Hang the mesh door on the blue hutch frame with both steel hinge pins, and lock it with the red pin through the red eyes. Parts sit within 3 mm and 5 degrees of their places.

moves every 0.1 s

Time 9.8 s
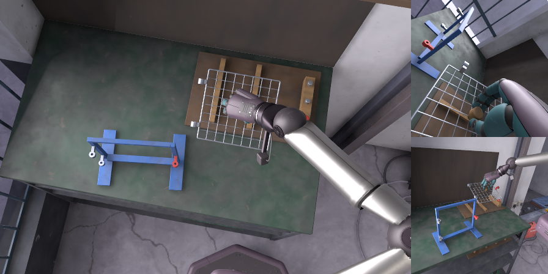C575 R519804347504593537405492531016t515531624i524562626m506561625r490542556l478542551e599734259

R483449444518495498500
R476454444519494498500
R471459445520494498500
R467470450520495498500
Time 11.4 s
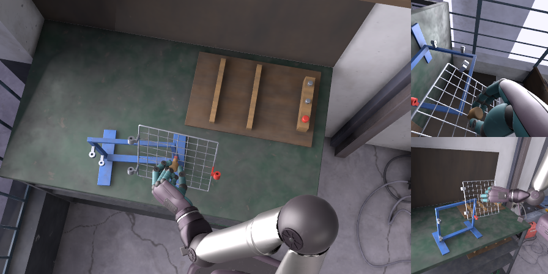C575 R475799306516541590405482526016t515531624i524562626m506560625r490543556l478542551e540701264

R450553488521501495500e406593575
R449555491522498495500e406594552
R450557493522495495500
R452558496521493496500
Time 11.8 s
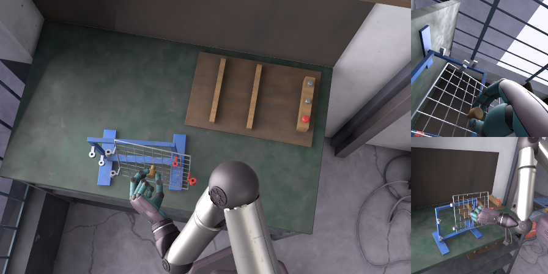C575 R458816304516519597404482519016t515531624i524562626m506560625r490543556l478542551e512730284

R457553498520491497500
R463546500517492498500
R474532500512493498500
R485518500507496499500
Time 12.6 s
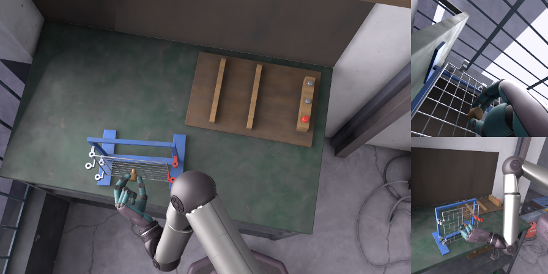C575 R446830305507500600402483507016t515530624i524562626m506560625r490543556l478542551e491753284

R501499500
R502500503503499500500
R502501508505498499500
R503502514507497499500
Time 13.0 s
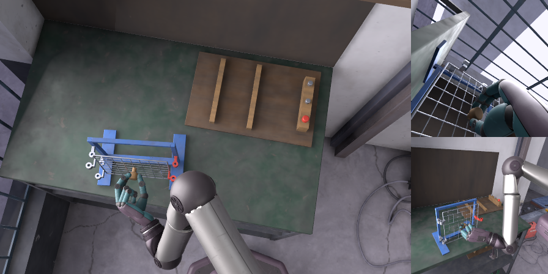C575 R446831306506497600402483505016t515530624i524562626m506560625r490543556l478542551e491753284

R503501519507497499500e502505502
R503501522e506504504
R503501522503499500500
R503502519502499500500
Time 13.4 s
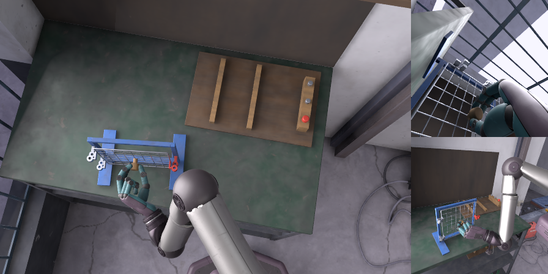C575 R446831313504492600401483502016t515530624i524562626m506560625r490543556l478542551e492754285

R502502513
R501502508
hold
R501501501
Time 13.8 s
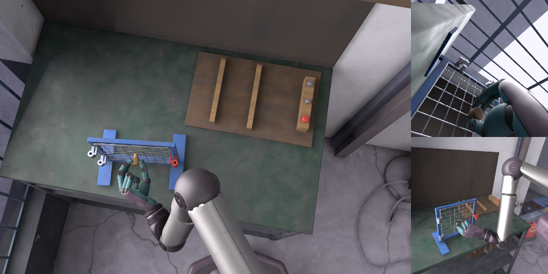C575 R447832316503491600401483501016t515530624i524562626m506560625r490543556l478542551e493755286

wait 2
R501499499t500513496
Rt500506499i499496499m500497499
Rt500499500i500501500m500501500
Rt500498500i500503500m500502500
Rt500496500i500504500m500504500
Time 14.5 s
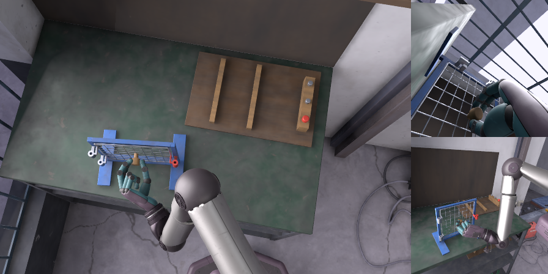C575 R447832316503491600401483501020t515528624i524564626m506562626r490543556l478542551e493755286

Rt500492500i500509500m500510500r500499502l500499502
Rt500494500i500507500r500499504l500499503
Rt500497500i500504500m500506500r500497505l501498506
Rm500501500r500499506l500499504
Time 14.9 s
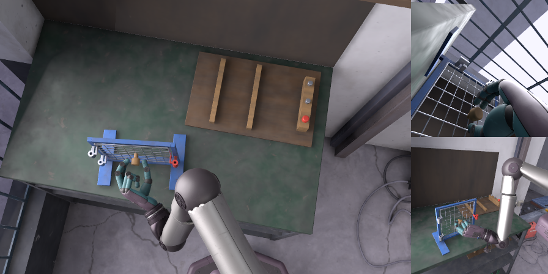C575 R447832317503491600401483501034t515522624i524571626m506571626r490540560l478540555e493755286

R500499494
R500499488r500500504l500500502
R499499479
R499500474
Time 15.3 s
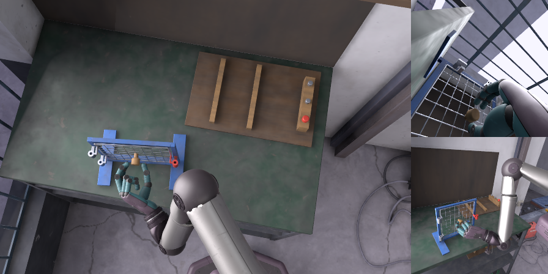C575 R446832313503491600401483501034t515522624i524571626m506571626r490540565l478540558e492755285

R499500471r500500501l501500501
R499500473
R499499479l500500501
hold
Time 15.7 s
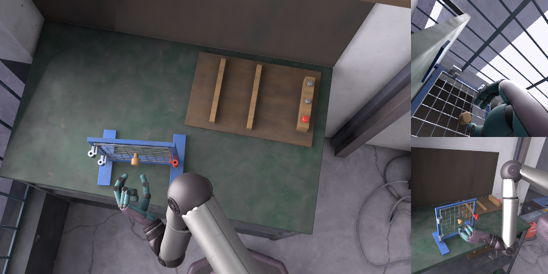C575 R446832306503491600401483501034t515522624i524571626m506571626r490540566l479540559e489757284

R500499494l500499501
hold
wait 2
Rt500499500i500502500m500499499
Rt500491502i498511502m499489492
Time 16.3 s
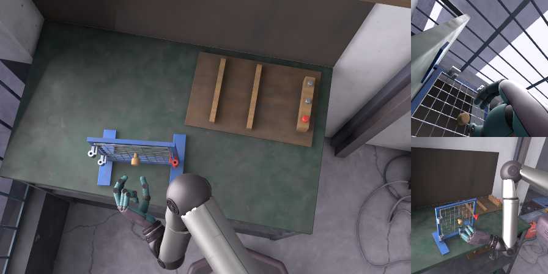C575 R446832304503491600401483501034t515522624i524572626m506570625r490540566l478539559e489757283

Rt500479501i496524501m499475475
Rt500471499i494528499m500475463
Rt500474497i494523496m501487463
Ri495512497m501498476
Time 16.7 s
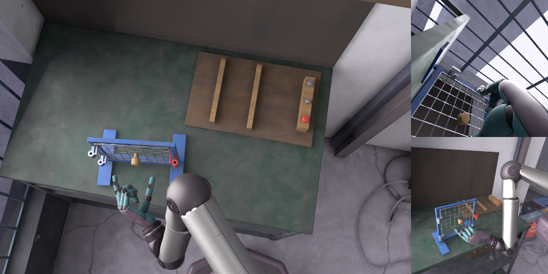C575 R446832305503491600401483501068t515491624i517604625m506544583r490540566l478539559e489758283

Rm501500488
Rm500499494
Rt501501500i500498501m500499497
R507494500498498500500t500513502i500483502
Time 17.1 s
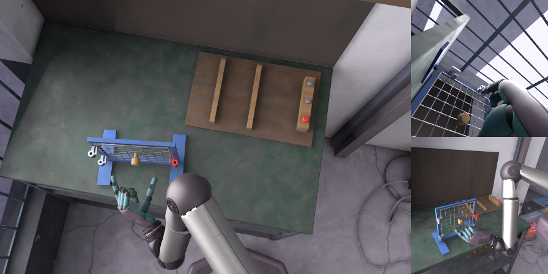C575 R446832305503491600401483501070t515489623i515604624m506544574r490540566l478539559e489757283

R517486502496495499500t500516501
R531476505493491498500t500514501i500487500
R543467508490487497500t500510500i500491500
R554463511488486496500t500513500i500489500e553429500
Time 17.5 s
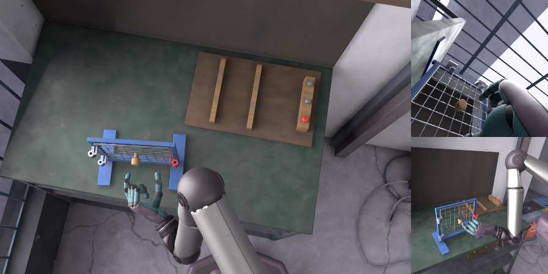C575 R453827306495497600401485494045t515505625i515587626m506544574r490540566l478539559e495747285

R560462513487486496500t500513500i500488500
R565467514488489496500t500511500i500489500
R566474515488492496500t500508500i500494500
R567483516490496496500t500500499
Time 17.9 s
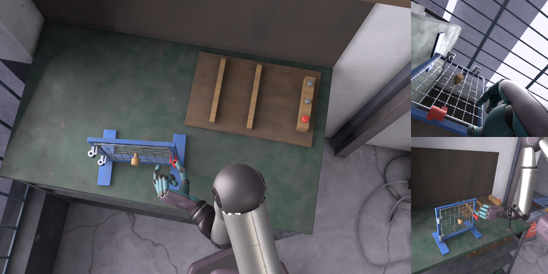C575 R474816311481513597402488482023t515520625i515573626m506543574r490540566l478539559e513725282

R567491518491500496500t501505499i501492498m500500498r500500498l500500499
R567499520493504497500t500500499i500497500m500501500r499500500l501500500
R567505522494507497500t500505500i500494499m500500499r500500499l500500499
R566510523495509498500t500498501i499503501m500500501r500500501l500500501
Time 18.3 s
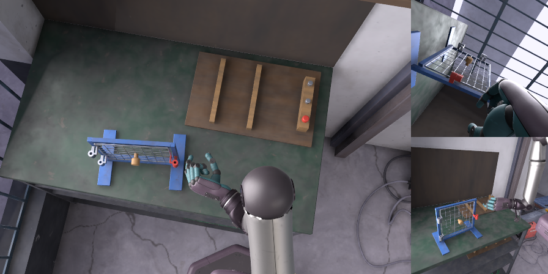C575 R493816317483521596402490485020t515521624i516569625m506544573r490540565l479539559e526717279

R564513525496510498500t500500501
R563515527497511499500
R562516529498510499500t500501500
R561515531498509499500
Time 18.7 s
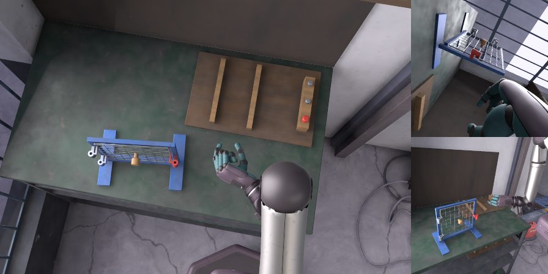C575 R513820326494525597400491496021t515521625i515571626m506544574r490540566l478539560e535720282

R561515533497508499500
R560514534496507499500
R560514535494505499500
R560514536493504499500
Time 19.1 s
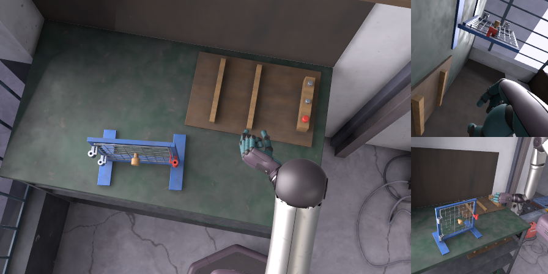C575 R535826338502529596400492505021t515522625i515571626m506544574r490540566l478539560e543723284

R560513536491502498500
R560514536489501498500
R560514536488501497500
R559514536487501497500
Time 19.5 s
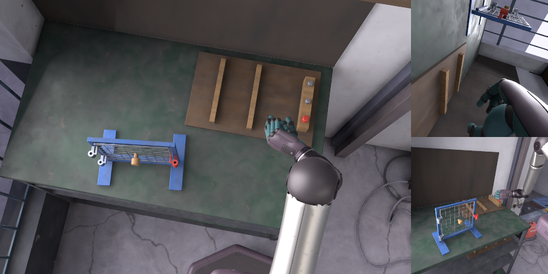C575 R554831350504540591400495507021t515522625i515571626m506544574r490540566l478539560e549727285

R560515536486500497500
R557515535486500498500
R552517534487500498500
R541518529490500498500
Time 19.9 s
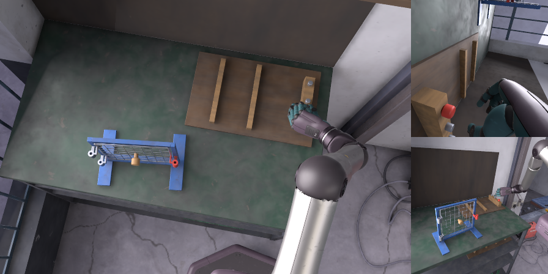C575 R571837361505553584400498507021t515522625i515571626m506544574r490540566l478539560e555734288

R529517523493500498500
R517514514
hold
R503503502
